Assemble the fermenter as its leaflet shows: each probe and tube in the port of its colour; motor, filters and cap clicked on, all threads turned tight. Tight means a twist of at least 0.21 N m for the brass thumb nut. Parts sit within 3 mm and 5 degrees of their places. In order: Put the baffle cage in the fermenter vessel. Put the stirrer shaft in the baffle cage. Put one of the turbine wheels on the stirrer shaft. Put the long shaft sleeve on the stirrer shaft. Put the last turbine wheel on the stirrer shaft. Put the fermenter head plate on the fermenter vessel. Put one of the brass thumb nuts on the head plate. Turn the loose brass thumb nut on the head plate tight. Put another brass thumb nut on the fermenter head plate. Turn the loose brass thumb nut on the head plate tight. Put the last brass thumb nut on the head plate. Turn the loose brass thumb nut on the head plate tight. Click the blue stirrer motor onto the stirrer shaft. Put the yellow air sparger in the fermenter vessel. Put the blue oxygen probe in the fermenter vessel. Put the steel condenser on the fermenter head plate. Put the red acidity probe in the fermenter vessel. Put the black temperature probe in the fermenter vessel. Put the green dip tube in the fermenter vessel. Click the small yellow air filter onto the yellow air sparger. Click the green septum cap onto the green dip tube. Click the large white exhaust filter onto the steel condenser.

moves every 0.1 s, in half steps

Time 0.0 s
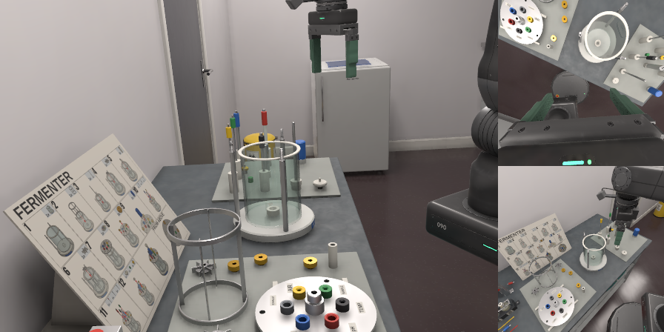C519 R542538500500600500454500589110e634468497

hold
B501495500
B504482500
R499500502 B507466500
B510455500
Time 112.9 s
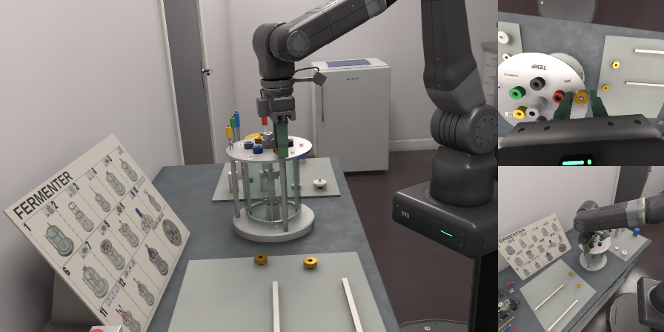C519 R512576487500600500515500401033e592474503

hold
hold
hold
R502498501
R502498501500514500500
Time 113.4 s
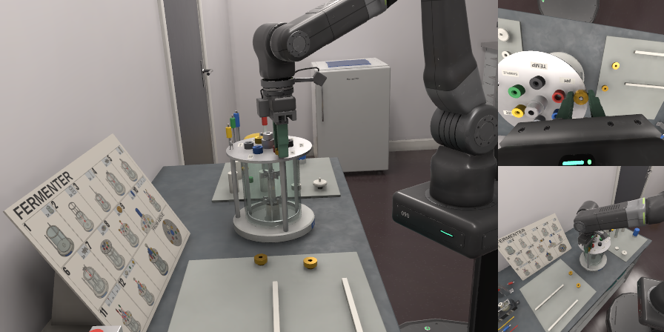C519 R512576487500600500515500401027e592474503

R502498501500538500495
R502498501500566500500
R502498501500592500500
R502498501500606500500
R502498501500610500500
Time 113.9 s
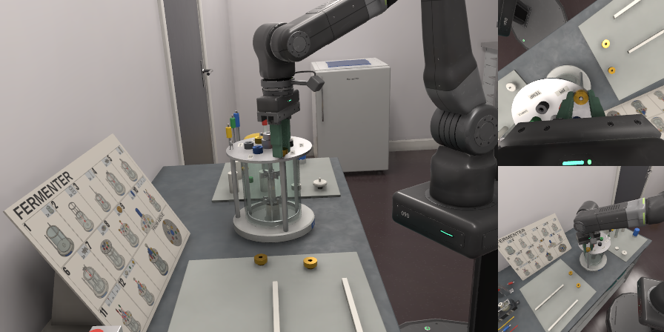C519 R512576487500600500443500418027e592474503

R502498501500610500500
R502498501500610500500
R502498501500610500500
R502498501500610500500
R502498501500610500500
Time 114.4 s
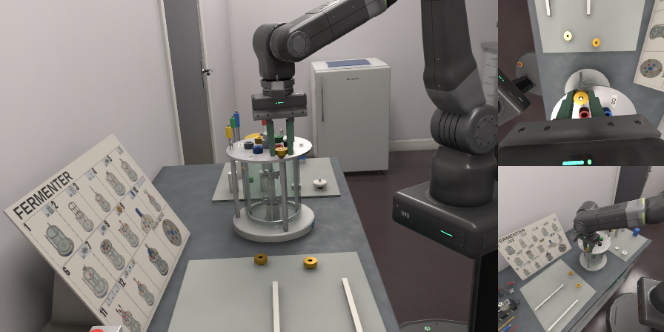C519 R512576487500600500400500506027e591474503

R502498501500610500500
R504498501500610500500
R504498501500610500500
R504498501500610500500
R504498501500610500500
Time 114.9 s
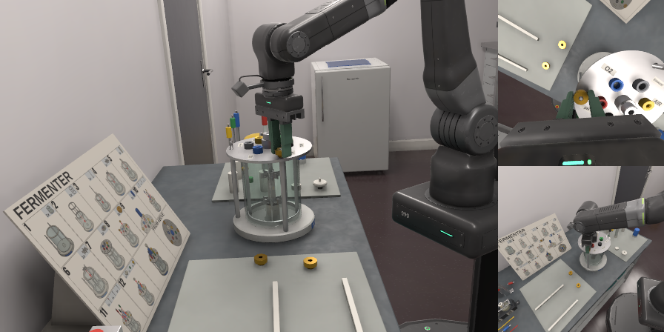C519 R511576487500600500445500583027e591474503

R504498501500612500500
R504498501500612500500
R504498501500610500500
R504498501500610500500
R504498501500610500500
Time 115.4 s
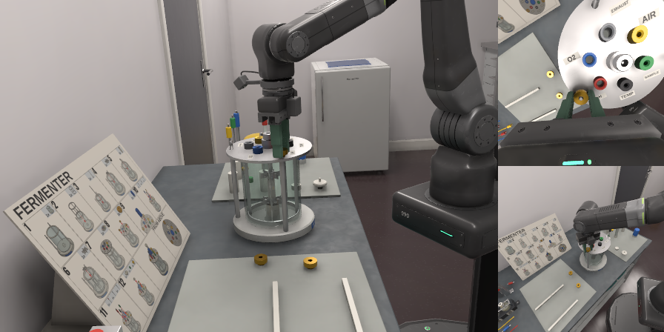C519 R511576487500600500552500585027e591474503

R504498501500610500500
R502498501500610500500
R502498501500610500500
R502498501500610500500
R502498501500612500500
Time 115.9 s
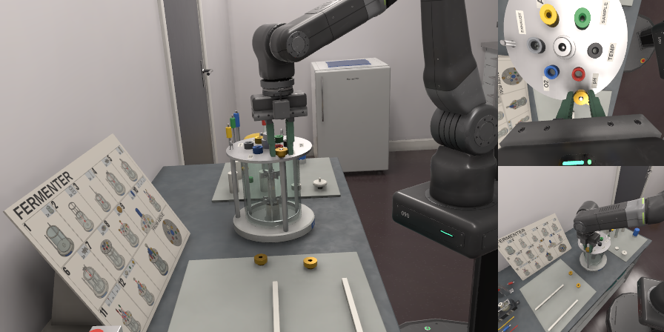C519 R512577487500600500600500500027e591474503

R502498501500612500500
R502498501500610500500
R502498501500598500500
R502498501500580500500
R502498501500552500500
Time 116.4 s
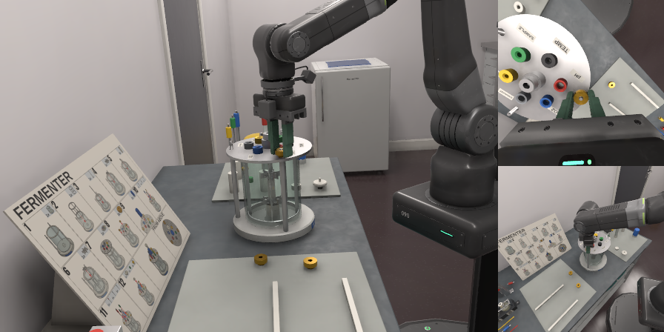C519 R512577487500600500564500423027e591474503

R502498501500524500500
hold
hold
R502498501500500500510
R502498501500500500506
hold
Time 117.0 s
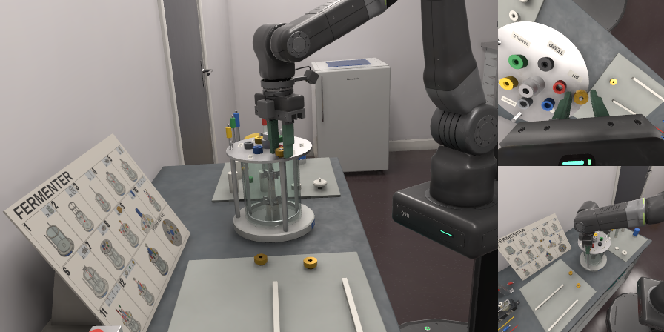C519 R512576487500600500559500419037e591474503

hold
R502498501500496500500
R502500501500474500500
R502500501500448500500
R502500501500420500500
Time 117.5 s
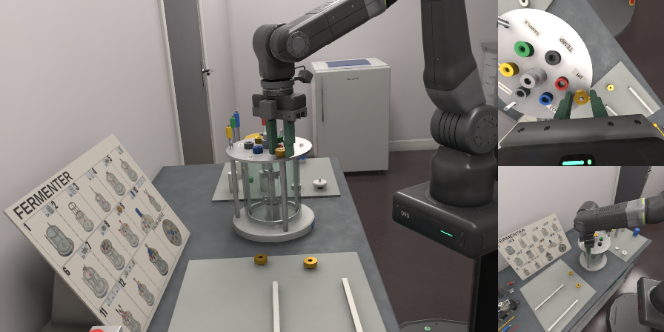C519 R512577487500600500579500438033e591474503

R502498501500402500500
R503498499500392500500
R503498499500390500500
R502498501500390500500
R502498501500390500500
